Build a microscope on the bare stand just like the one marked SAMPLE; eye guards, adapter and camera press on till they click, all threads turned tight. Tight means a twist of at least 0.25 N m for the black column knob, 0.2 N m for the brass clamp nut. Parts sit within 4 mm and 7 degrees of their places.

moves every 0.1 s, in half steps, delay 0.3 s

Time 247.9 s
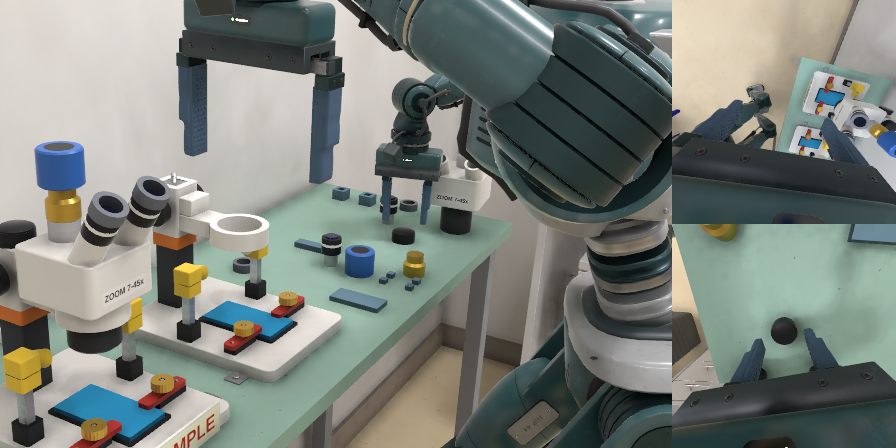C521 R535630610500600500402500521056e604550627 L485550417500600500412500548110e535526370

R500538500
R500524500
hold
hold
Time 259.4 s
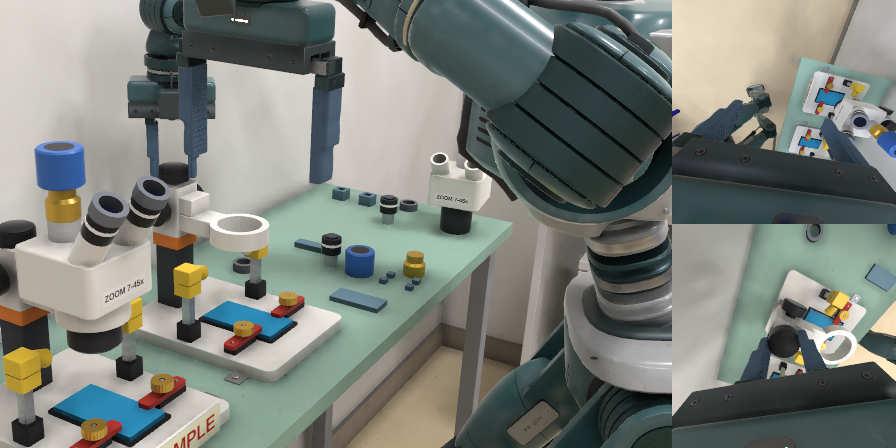C521 R448588529499600500600501494039e506520576 L485550417500600500412500548110e535526370

hold
hold
R501504502499502498510
hold
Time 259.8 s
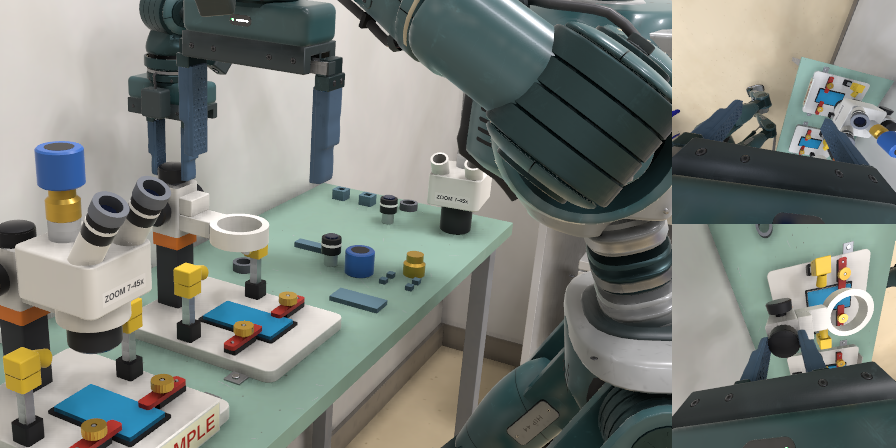C521 R448588529499600500589501454039e506519575 L485550417500600500412500548110e535526370

R501504502499500498500
hold
R499498498500474500500
R499496498501430502500
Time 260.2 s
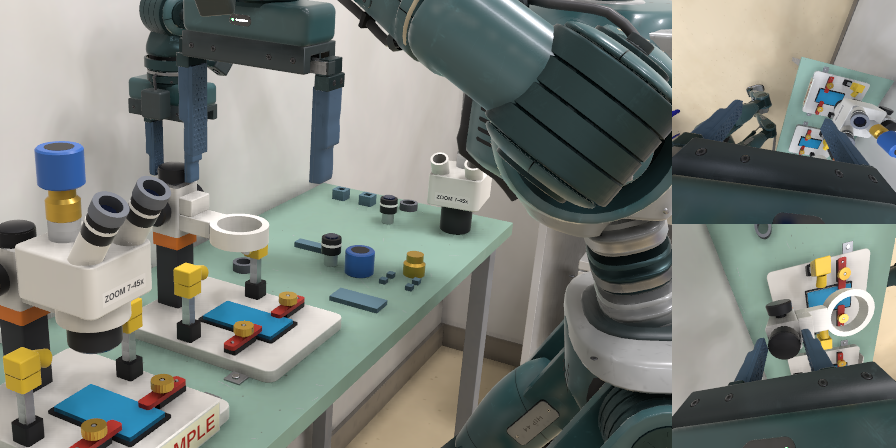C521 R448589530500600500589500454049e506519575 L485550417500600500412500548110e535526370

R499496498501396502500
R499498498500384500500
R500500500500382500500
R500500500500384500500e499508506
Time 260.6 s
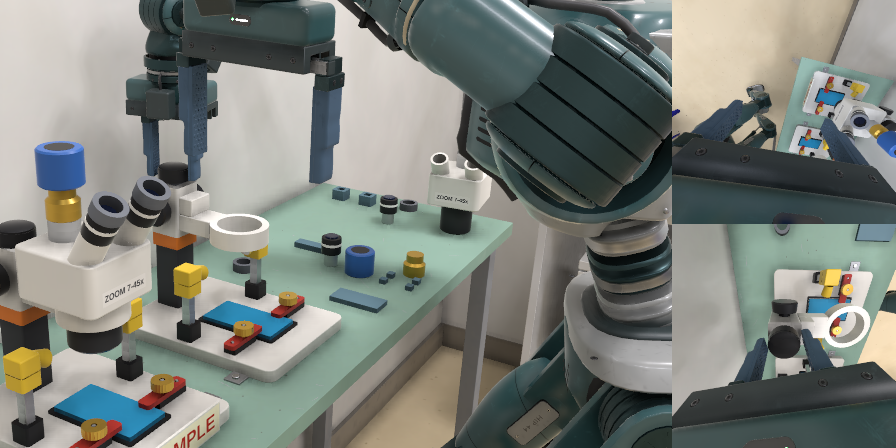C521 R448588529499600501600501496049e506520576 L485550417500600500412500548110e535526370

R500500500500384500500
R500500500500384500500
R498500501500382500500
R500500500500380500500
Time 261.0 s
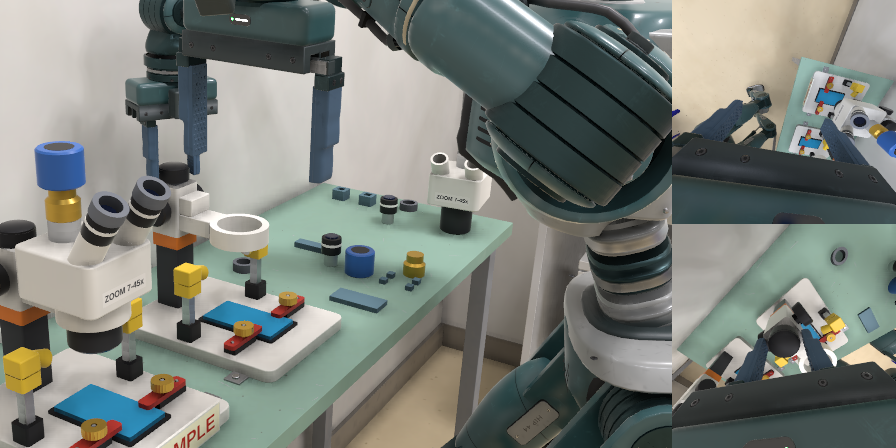C521 R448588529500600500569500573049e505523577 L485550417500600500412499548110e535526370

R500500500500384500500
R500500500500384500500
R500500500500384500500
R500500500500382500500e500508503
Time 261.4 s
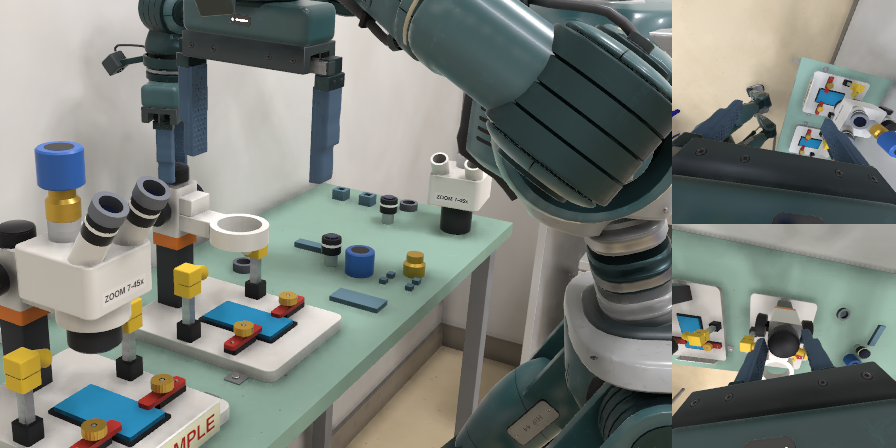C521 R448588529500600500490500599049e505526578 L485550417500600500412500548110e535526370

R500500500500382500500
R500500500500382500500
R500500500500382500500
R500500500500382500500
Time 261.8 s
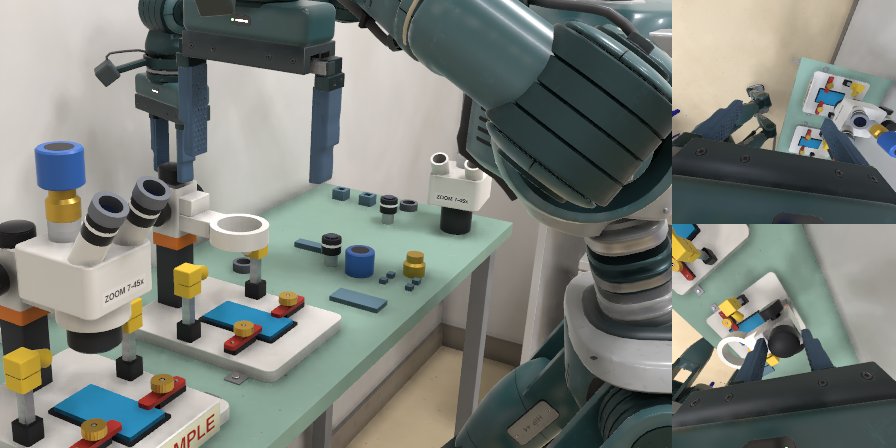C521 R448588529500600500419499558049e505528579 L485550417500600500412500548110e535526370

R500500500500382500500
R500500500500382500500e501500502
R500500500500382500500
R500500500500384500500
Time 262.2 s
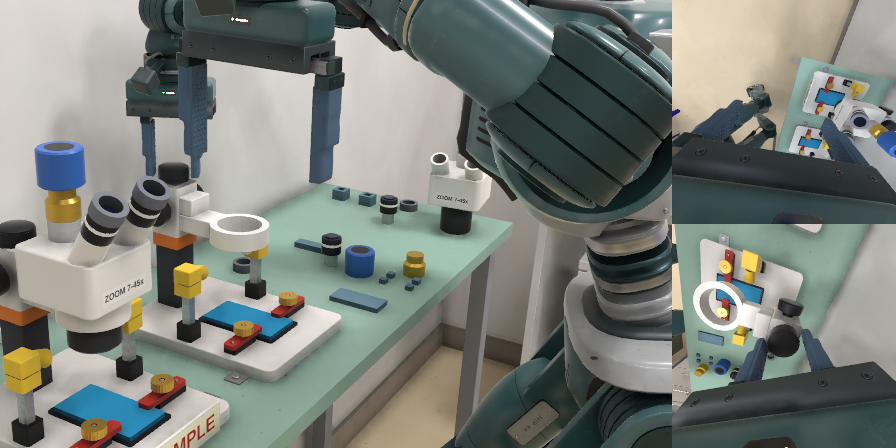C521 R448588529499600500403499476049e504531580 L485550417500600500412500548110e535526370

R500500500500408500460
R500500500500454500460
R500500500500488500460
R500500500500500500490
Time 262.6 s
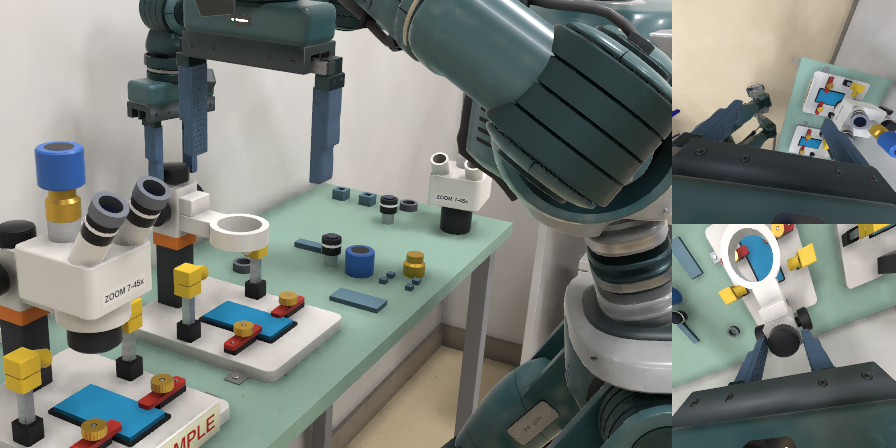C521 R448588529499600500449500414042e504532580 L485550417500600500412500548110e535526370

R500500500500526500490
R500500500500572500490
R500500500500606500500
R500500500500618500500
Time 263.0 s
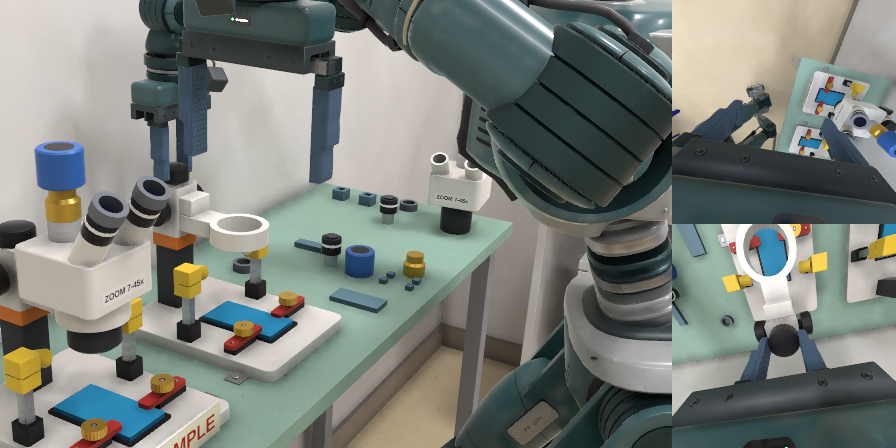C521 R448588529499600500448500414039e504532580 L485550417500600500412500548110e535526370

R500500500500620500500
R500500500500620500500
R499502498500620500500e502486496
R499502498500618500500
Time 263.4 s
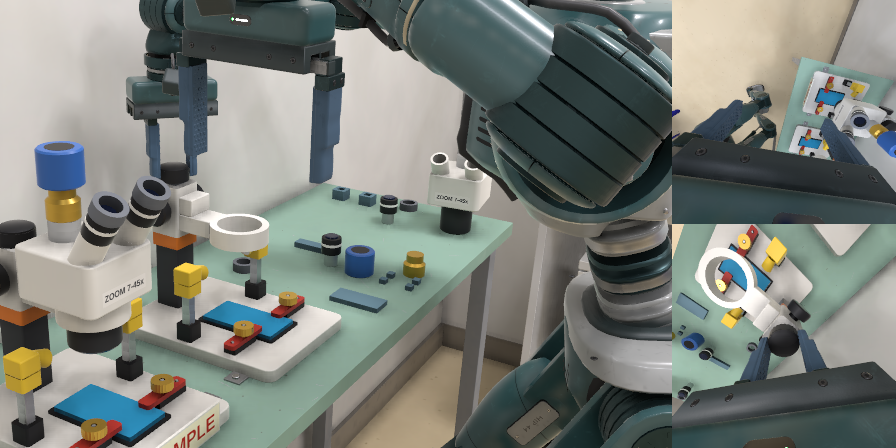C521 R448588529499600500402499479039e504531580 L485550417500600500412500548110e535526370

R499502498500620500500
R499502498500620500500
R497502500500620500500
R497502500498618501500
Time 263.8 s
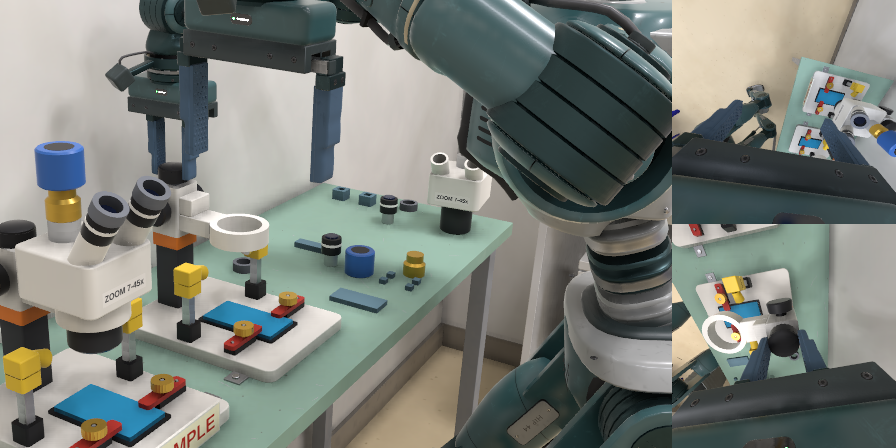C521 R448588529500600501421499561039e505528579 L485550417500600500412499548110e535526370

R497502500498620501500
R497502500500622500500e503484495
R497502500500620500500
R497502500500618500500
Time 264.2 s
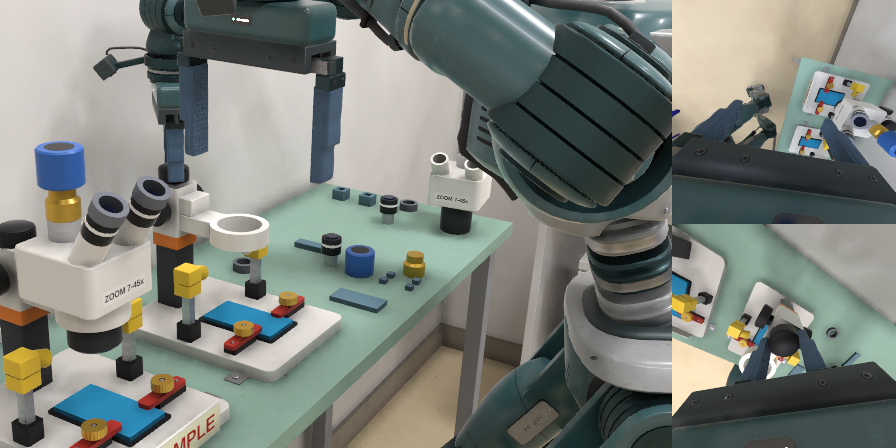C521 R448588529500600501496499600039e505526578 L485550417500600500412500548110e535526370

R498502501500620500500
R498502501500620500500
R498502501500620500500
R498502501501618502500
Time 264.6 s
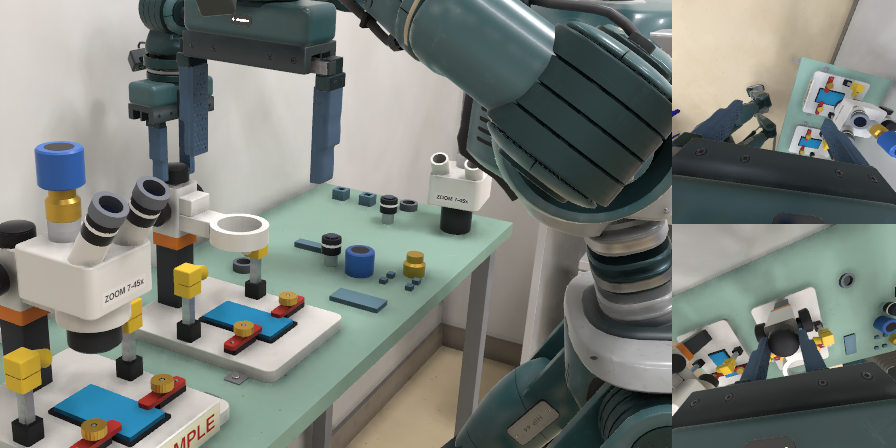C521 R448588529500600500574500568039e505523577 L485550417500600500412500548110e535526370

R498502501500620500500
R498502501500620500500e504478489
R498502501500592500500
R501502502500548500500
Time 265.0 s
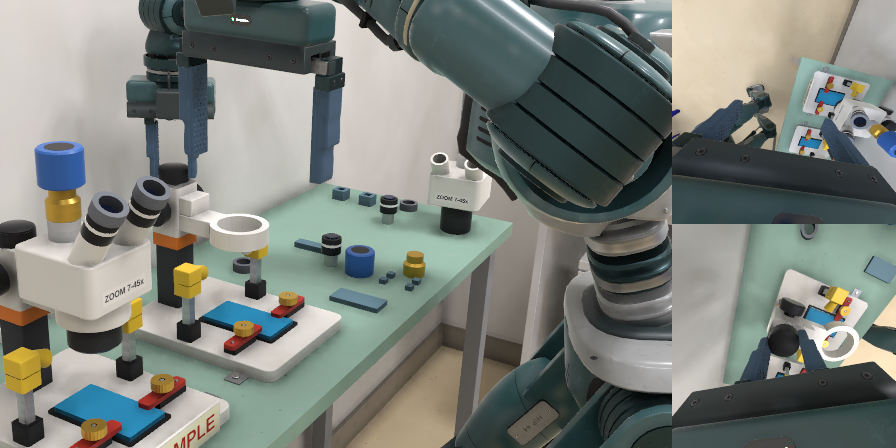C521 R448588529500600500599500487039e506521576 L485550417500600500412500548110e535526370

hold
hold
hold
R501502502500500500510
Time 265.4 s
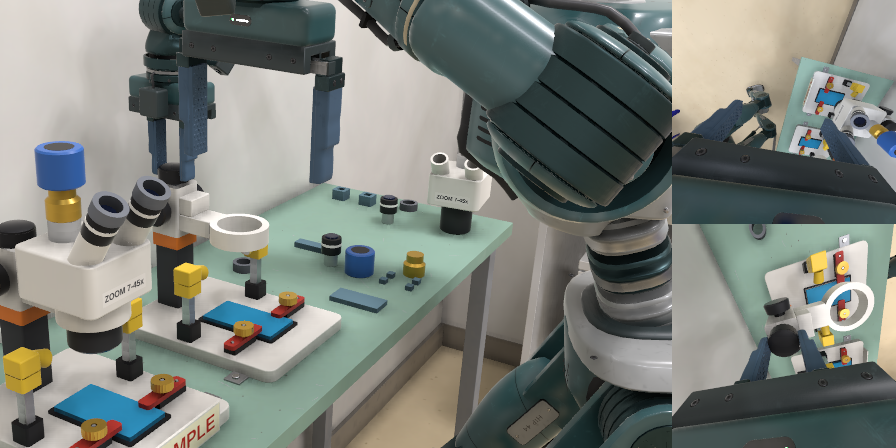C521 R448588529500600500585500447039e506518575 L485550417500600500412500548110e535526370

R501502502500500500509
hold
R499500498
R499500498500474500500
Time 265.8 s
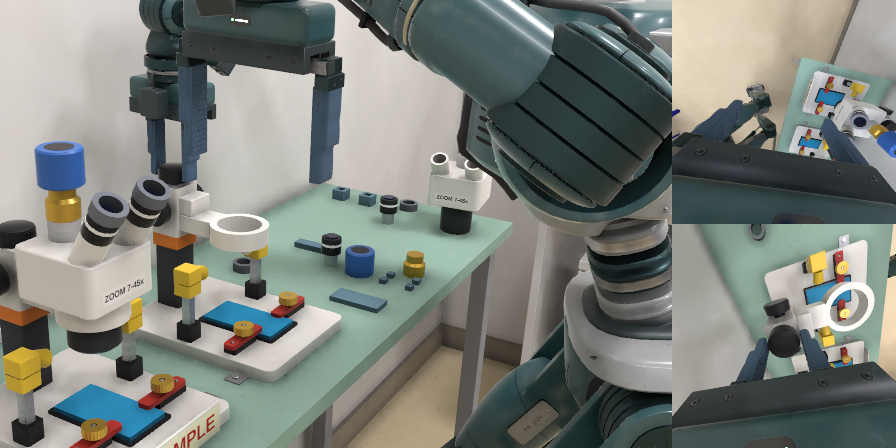C521 R448589530499600500585500447048e506518575 L485550417500600500412500548110e535526370

R500500500500430500500
R500500500500396500500
R500500500500386500500
R500498500500386500500
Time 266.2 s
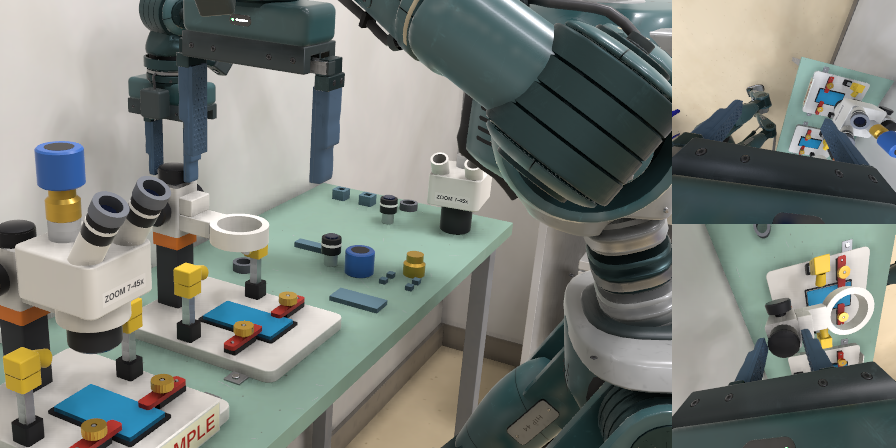C521 R448589529500600500595500468048e506519575 L485550417500600500412500548110e535526370

R500500500501386502500
R498500501501384502500
R500500500500384500500
R500498500500384500500
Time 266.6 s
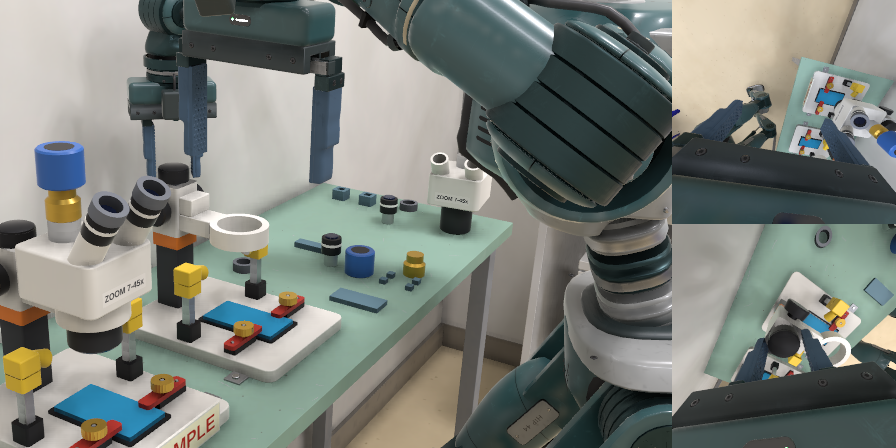C521 R448589529499600500587500549048e505523577 L485550417500600500412500548110e535526370

R500500500500384500500
R500502500500386500500e498508501
R500500500500384500500
R500500500500384500500
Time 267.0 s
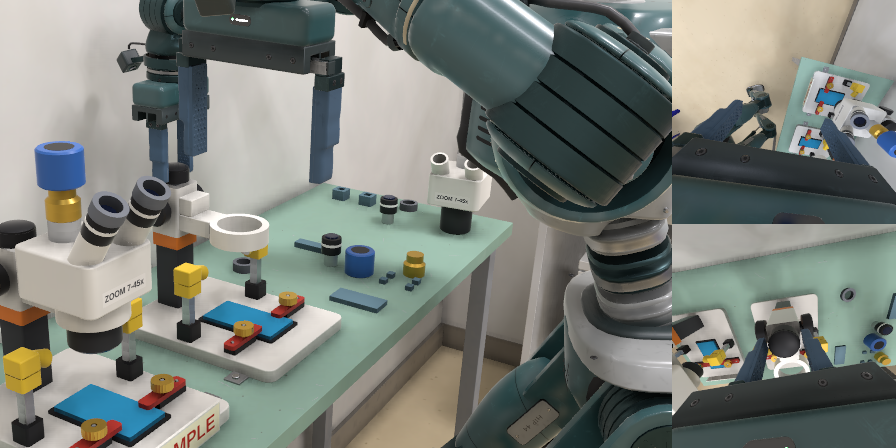C521 R448589529499600500522500598048e505526578 L485550417500600500412500548110e535526370

R500500500500384500500
R498500501500384500500
R500500500500384500500
R500500500500386500500
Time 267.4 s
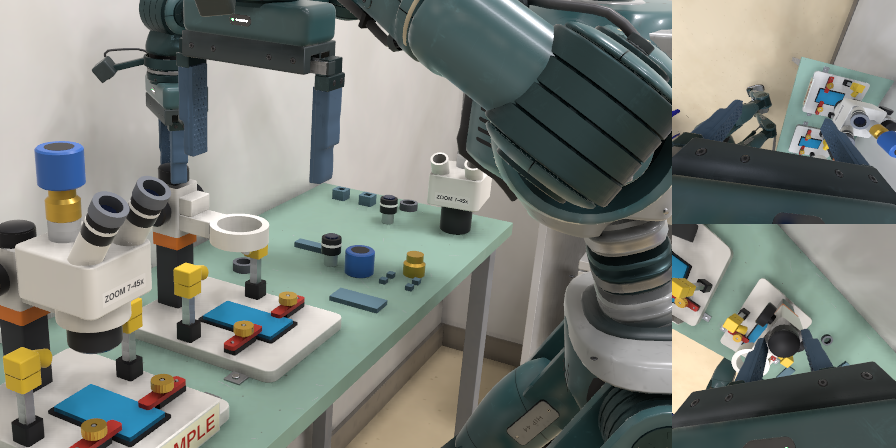C521 R448589529499600500441499581048e505528579 L485550417500600500412500548110e535526370

R500500500500386500500
R500500500500386500500e500500500
R500500500500384500500
R499500498500382500500
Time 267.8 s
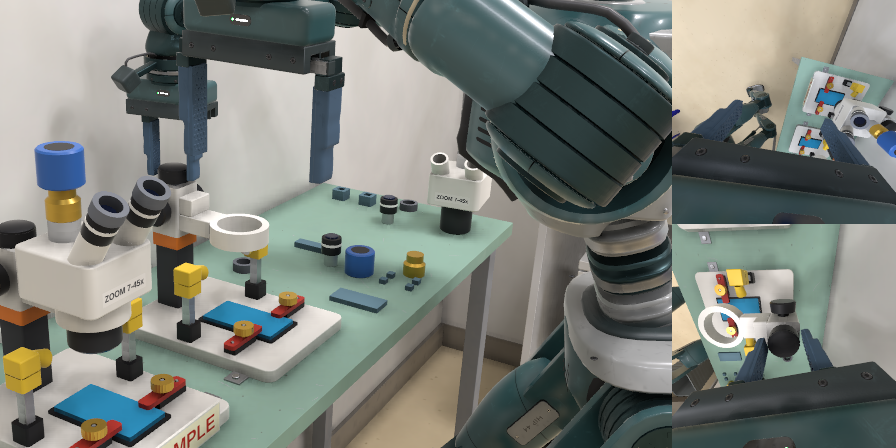C521 R448589529499600500400499510048e504531580 L485550417500600500412500548110e535526370

R500500500500384500500
R500500500500384500500
R500500500501384502500
R500500500501384502500
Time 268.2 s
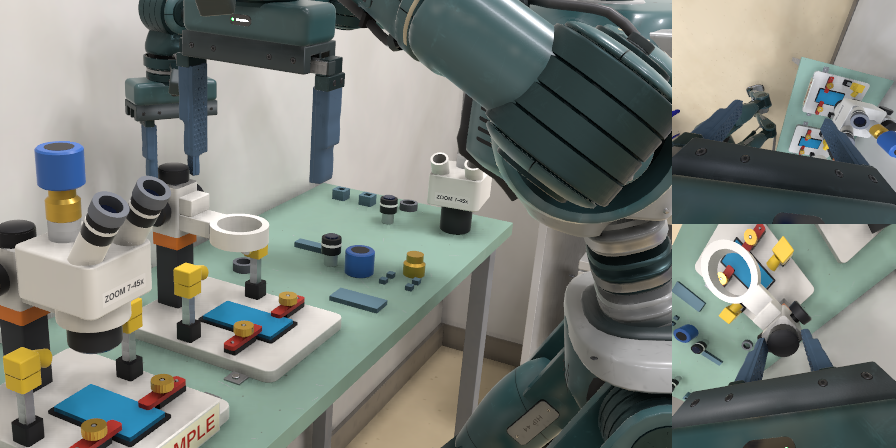C521 R448589529500600500427500432048e504532580 L485550417500600500412500548110e535526370

R500500500502384499500
R500500500502408499500
R500500500500454500500
R500500500
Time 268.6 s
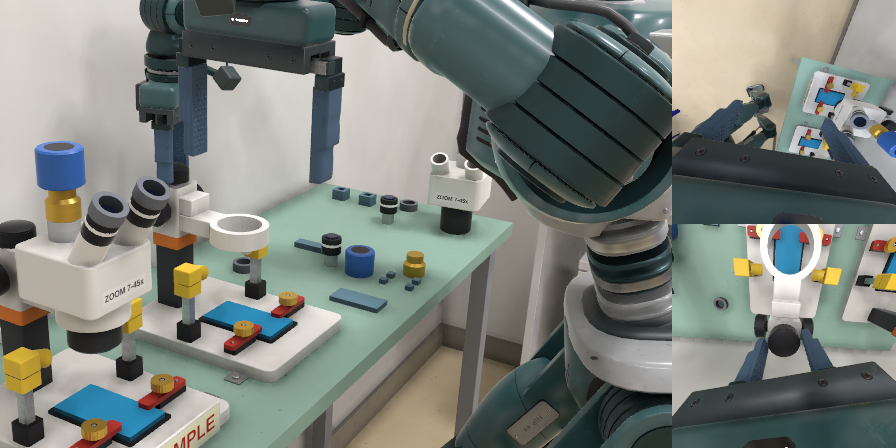C521 R448589529499600500503500400048e504533580 L485550417500600500412500548110e535526370

R500500500
hold
R500500500500500500460
R500500500500500500460
R500500500500500500460
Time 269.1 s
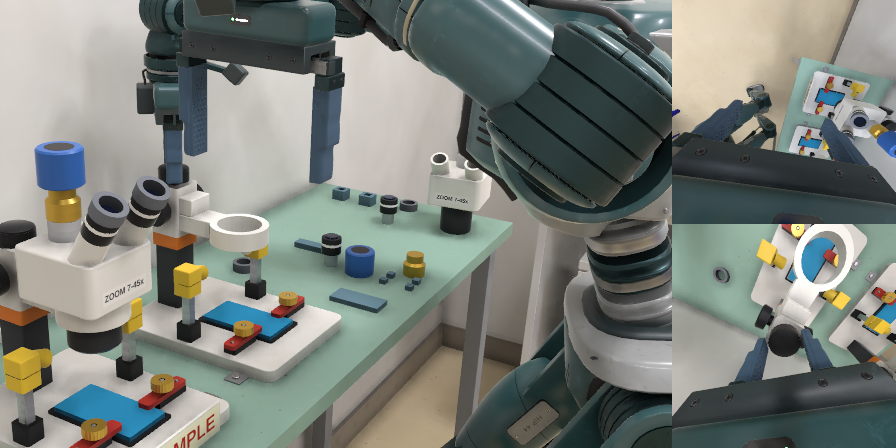C521 R448589529499600500523501403048e504534580 L485550417500600500412500548110e535526370

R500500500500500500490
R500500500500526500490
R500500500500570500490
R500500500500604500500e500488497
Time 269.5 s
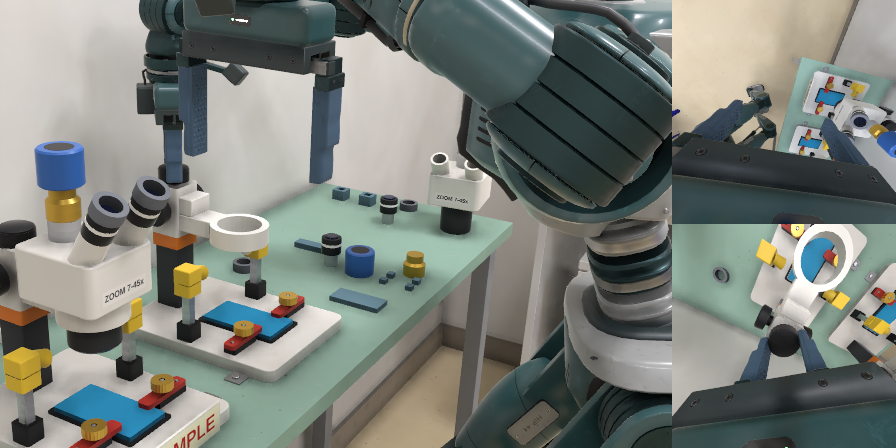C521 R448589529499600500523500403039e504534580 L485550417500600500412500548110e535526370

R500500500500614500500
R500500500500616500500
R500500500500614500500
R500500500500616500500
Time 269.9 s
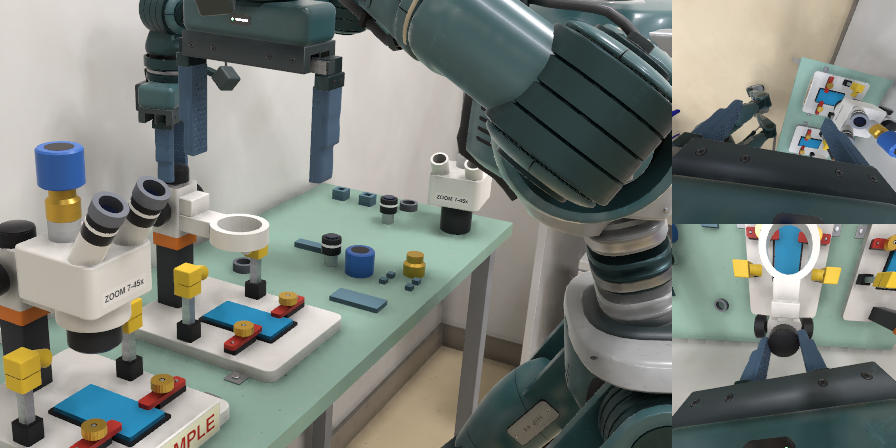C521 R448589529499600501459500409039e504532580 L485550417500600500412500548110e535526370

R500500500498616501500
R500500500498616501500
R499500498500616500500e502488496
R499500498500614500500
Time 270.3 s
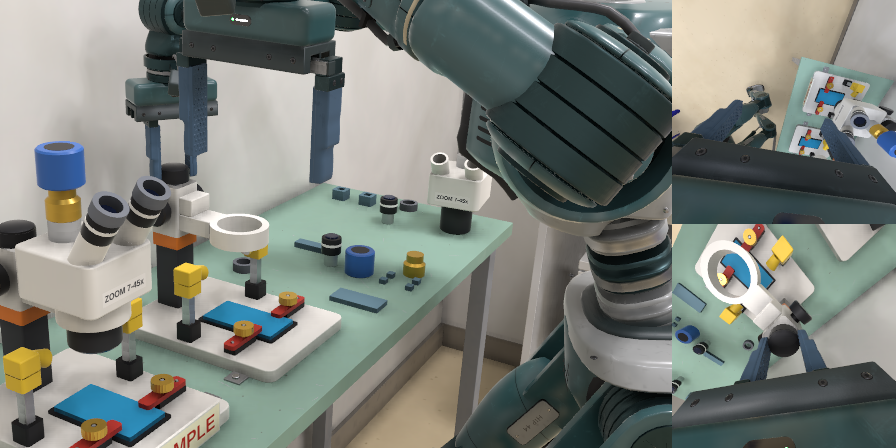C521 R448589529499600501405500469039e504531580 L485550417500600500412500548110e535526370

R499500498498616501500
R499500498498616501500
R497500500500616500500
R497500500500616500500
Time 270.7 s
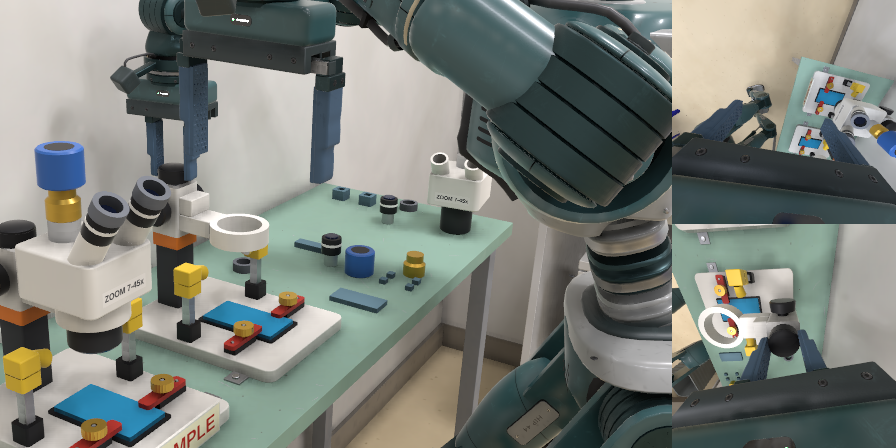C521 R448589529500600501414500551039e504529579 L485550417500600500412500548110e535526370

R497500500501616502500e503482495
R497500500501618502500
R497500500501614502500
R497500500501614502500
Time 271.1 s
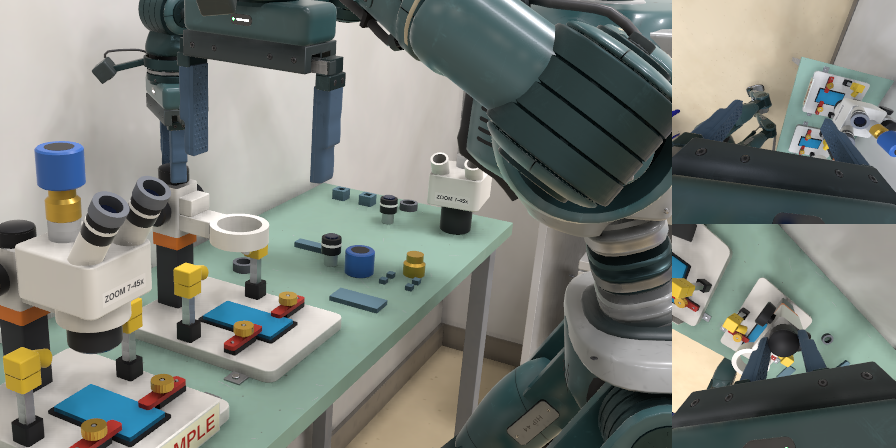C521 R448589529500600500481500598039e505527578 L485550417500600500412500548110e535526370

R498500501501616502500
R498500501501616502500
R498500501500616500500
R498500501500616500500
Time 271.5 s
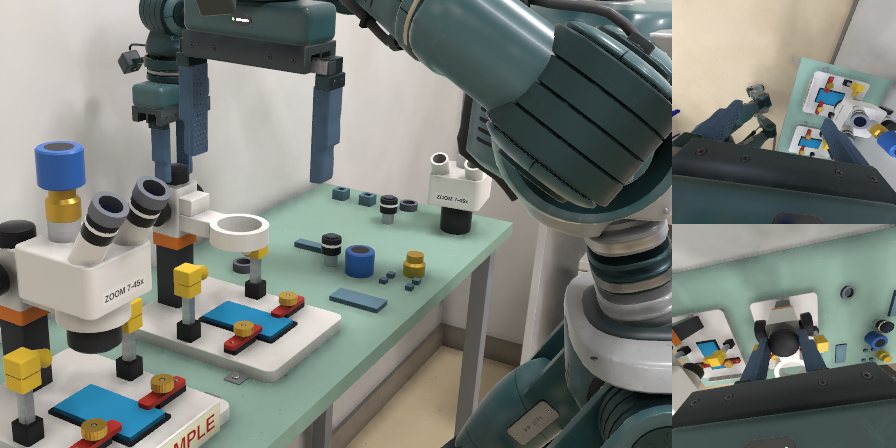C521 R448589529500600500560500580039e505524578 L485550417500600500412500548110e535526370

R498500501500616500500
R498502501500616500500e504478489
R498502501500616500500
R498502501500590500500
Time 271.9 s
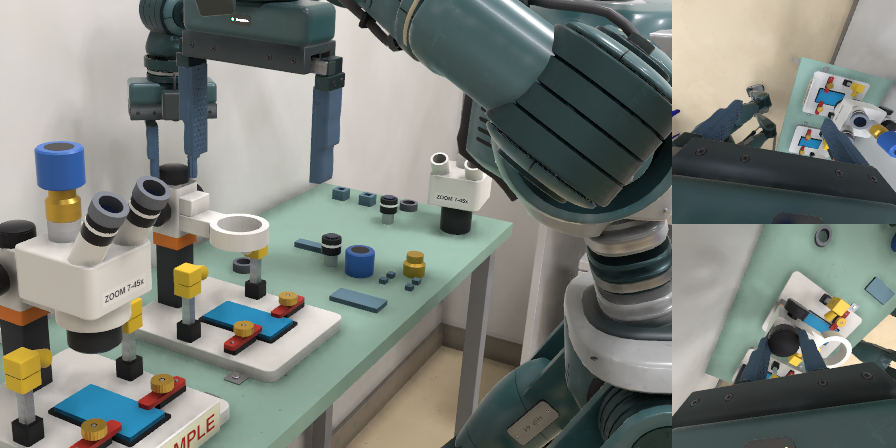C521 R448589529499600500600501507039e506522577 L485550417500600500412500548110e535526370

R501502502500548500500
hold
hold
hold
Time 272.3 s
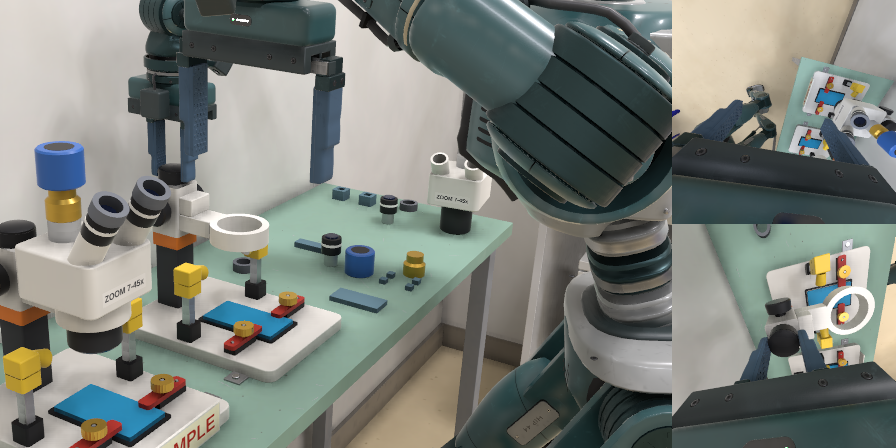C521 R448589529499600500585501448039e506518575 L485550417500600500412500548110e535526370

R500500500500498500510
R501500502500498500509
R500500500
R500500500500500500500
R499500498500476500500
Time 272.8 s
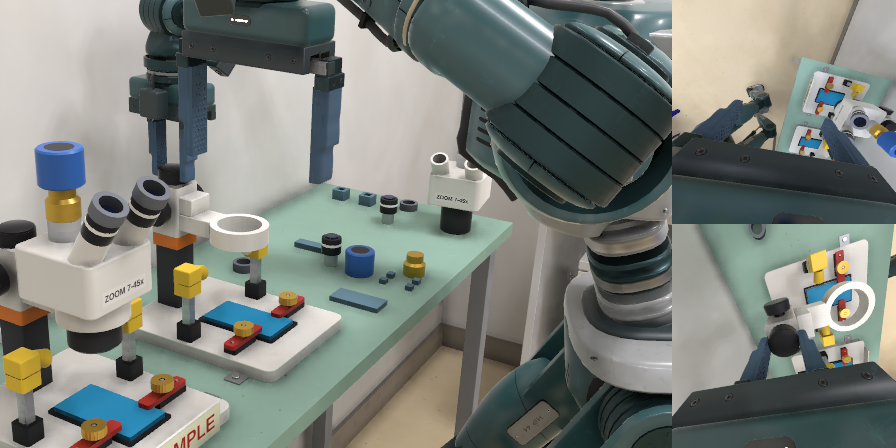C521 R448589529499600500585501447047e506518575 L485550417500600500412500548110e535526370

R500500500500430500500
R500500500500396500500
R500500500500386500500
R500500500500384500500
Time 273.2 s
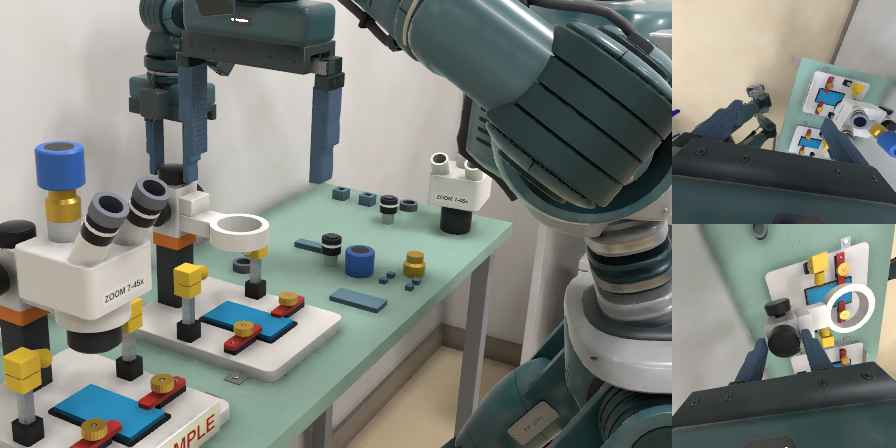C521 R448589529499600500591501459048e506519575 L485550417500600500412500548110e535526370

R500500500500384500500
R500500500501384502500
R500502500501384502500
R500500500500384500500
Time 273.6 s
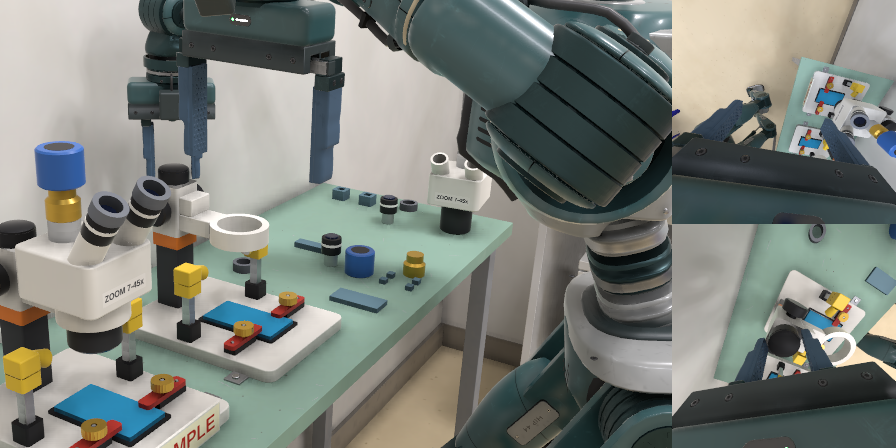C521 R448589529500600500592500539048e505523577 L485550417500600500412500548110e535526370

R500500500500384500500
R498500501500386500500e498506501
R500500500500384500500
R500500500500384500500
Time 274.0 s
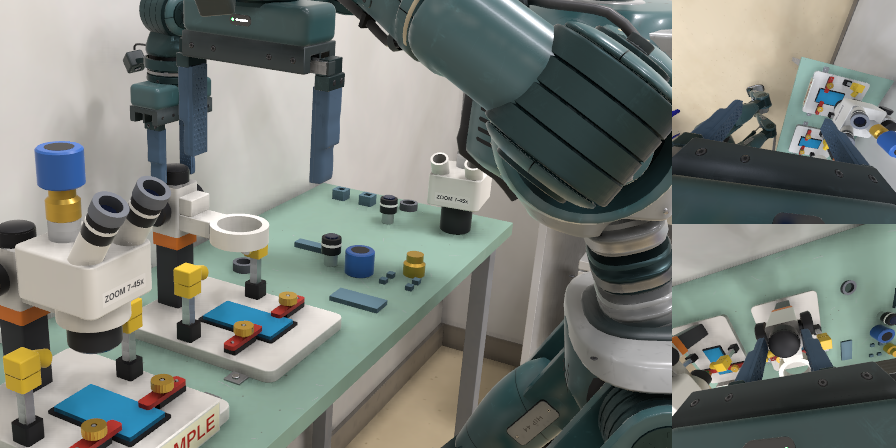C521 R448589529499600500531500595048e505526578 L485550417500600500412500548110e535526370

R500500500500384500500
R498500501500384500500
R500500500500384500500
R500500500500386500500
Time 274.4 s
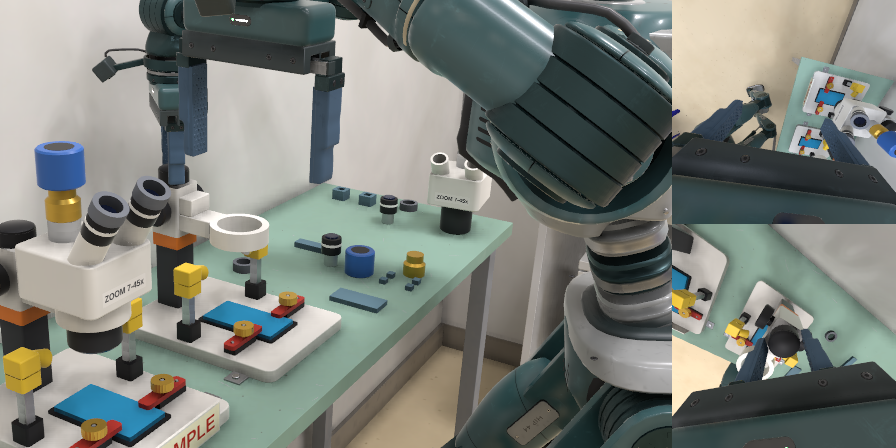C521 R448589529499600500450500586048e505528579 L485550417500600500412500548110e535526370

R500500500500386500500
R500500500500384500500e500502500
R500500500500384500500
R500500500500386500500
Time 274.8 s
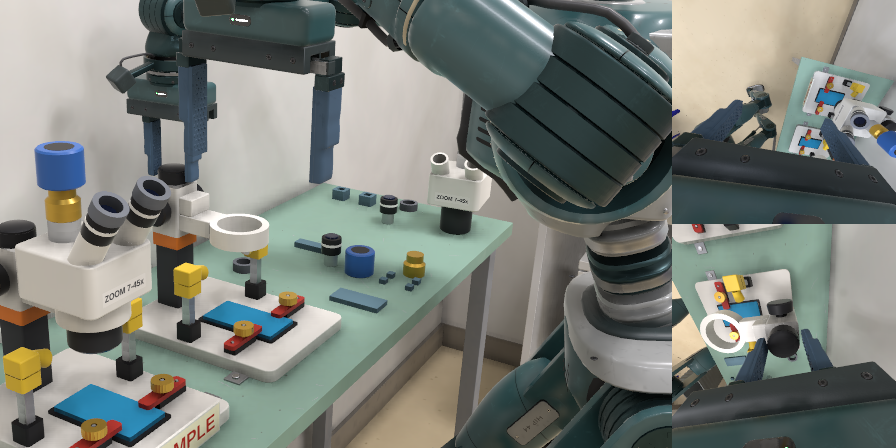C521 R448589529500600500402500520048e504531580 L485550417500600500412500548110e535526370

R500500500500386500500
R500500500500384500500
R500500500501384502500
R500500500501384502500
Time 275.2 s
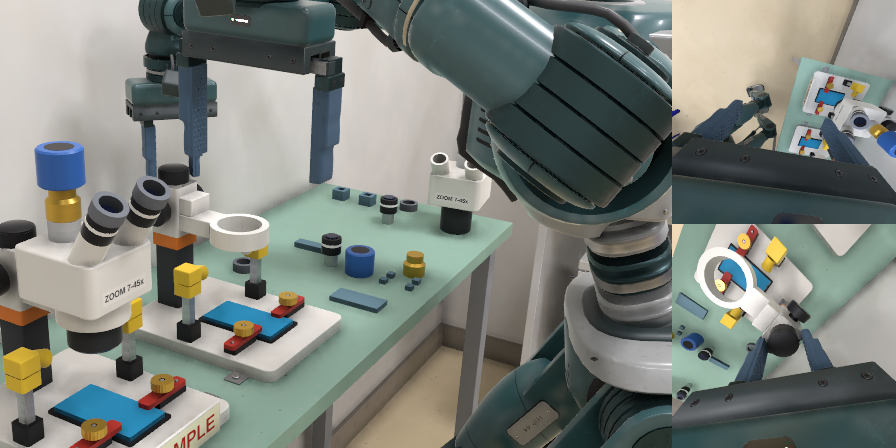C521 R448589529500600500420500440048e504532580 L485550417500600500412500548110e535526370

R500500500500386500500
R500500500502410499500
R500500500502454499500
hold
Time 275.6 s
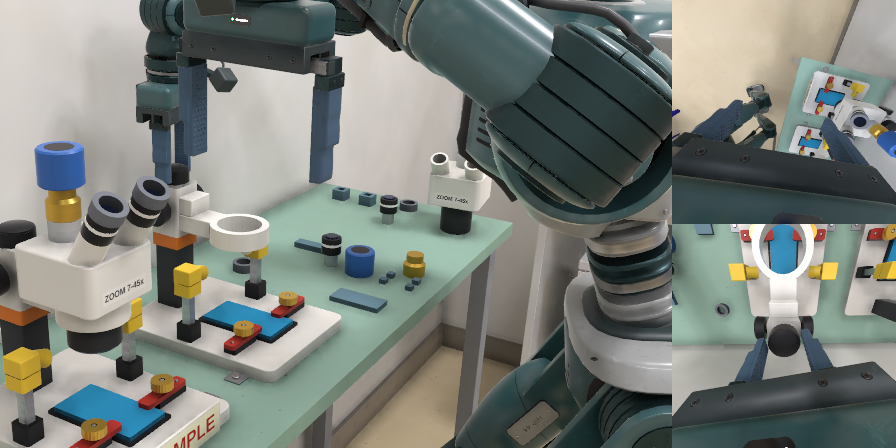C521 R448589529499600500493500400048e504534580 L485550417500600500412500548110e535526370

hold
hold
R500500500500500500460
R500500500500500500460
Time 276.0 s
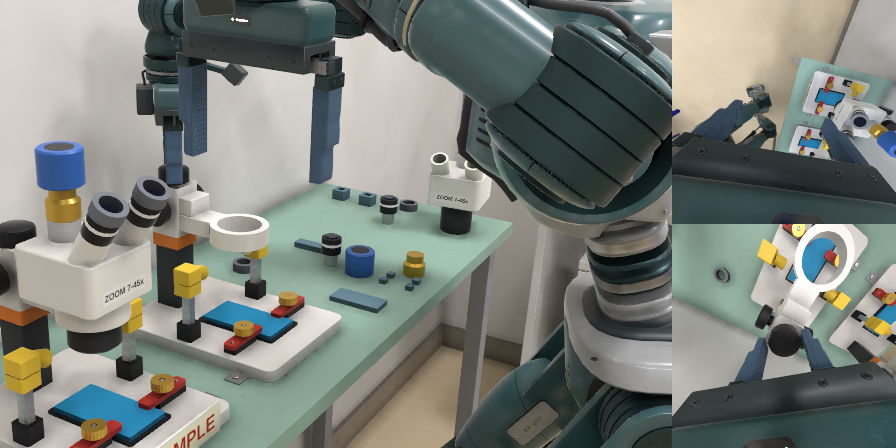C521 R448589529500600501523501403048e504534580 L485550417500600500412500548110e535526370

R500500500500500500460
R500500500500502500490
R500500500500502500490
R500500500500500500490
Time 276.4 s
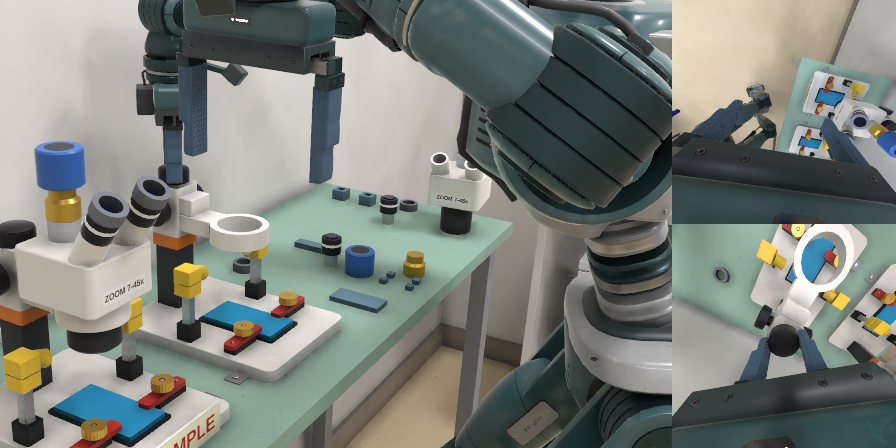C521 R448589529500600501523501403039e504534580 L485550417500600500412500548110e535526370

R500500500500524500500
R500500500500570500500e503488500
R500500500500604500500
R500500500500616500500
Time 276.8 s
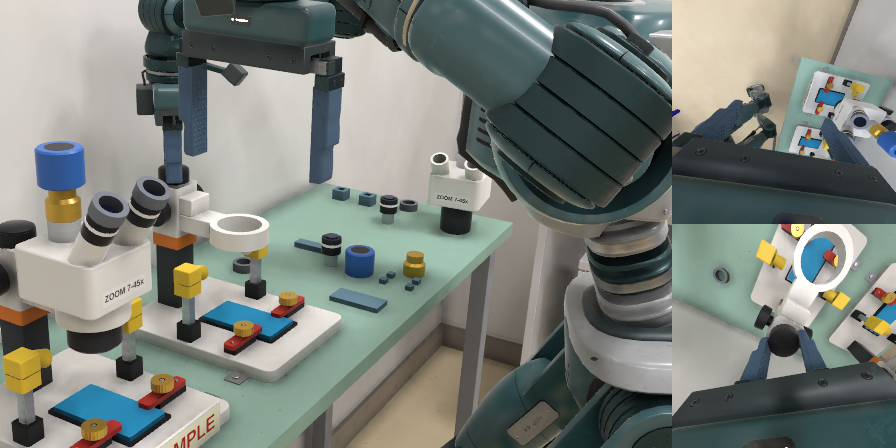C521 R448589529500600501516501401039e504534580 L485550417500600500412500548110e535526370

R500500500500616500500
R500500500500616500500
R500500500500614500500
R500500500500614500500
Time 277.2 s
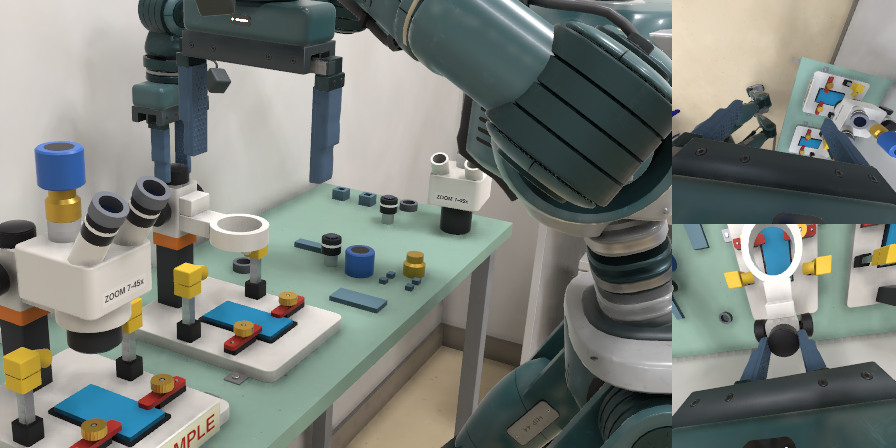C521 R448589529500600500441500419039e504532580 L485550417500600500412500548110e535526370

R500500500500614500500
R499500498500616500500
R499500498501616502500e502486496
R499500498501616502500
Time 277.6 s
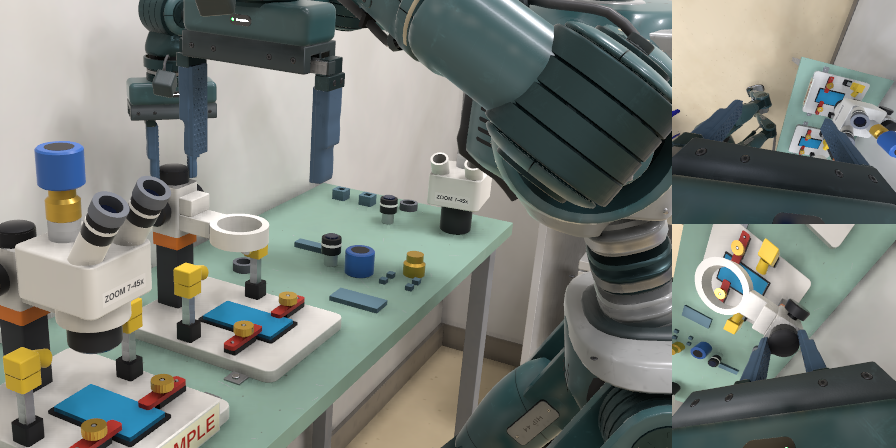C521 R448589529500600500401500490039e504531580 L485550417500600500412500548110e535526370

R499500498500616500500
R497502500501616502500
R497502500501618502500
R497502500500616500500
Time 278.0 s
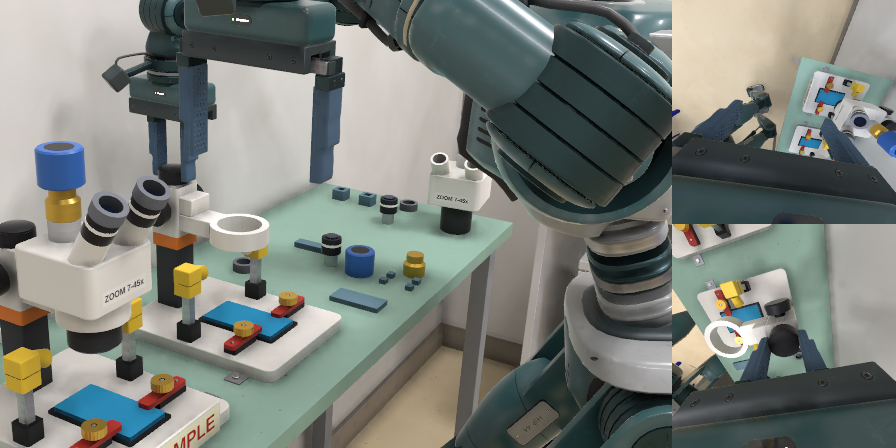C521 R448589529500600500426500567039e505529579 L485550417500600500412500548110e535526370

R497502500500616500500e501486494
R497502500500616500500
R497502500500616500500
R497502500500616500500
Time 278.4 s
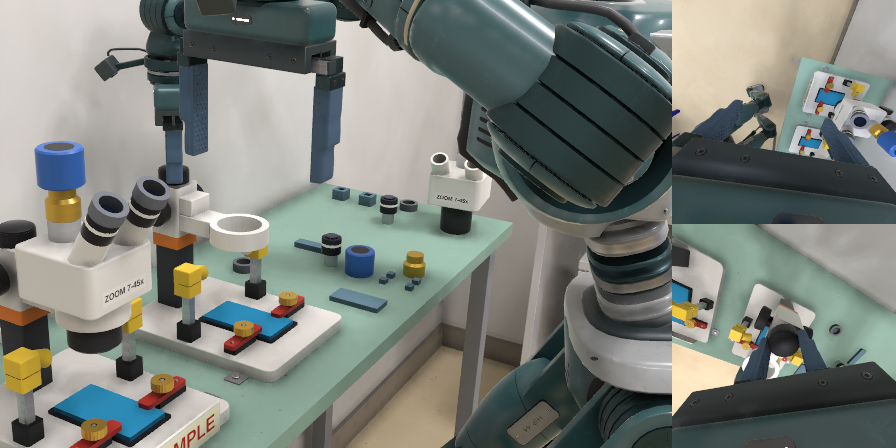C521 R448589529500600500501500600039e505527579 L485550417500600500412499548110e535526370

R498502501500616500500
R498502501500614500500
R498502501500614500500
R498502501500616500500e503482490
